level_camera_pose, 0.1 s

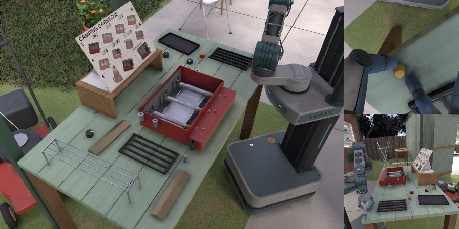R 553 1145 1529, 0 100 0, -94 0 35, 25, tips 0 -23 157, 123 0 139, 0 22 157, -123 0 138. Base. Camera 1167, -1 72 69, 100 1 0
R638786632500600500406500535025t500500500i500500500m500500500r500500500 B500500500

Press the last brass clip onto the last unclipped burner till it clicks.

R638786632500600500407500536026i500500499m500499500r500500501
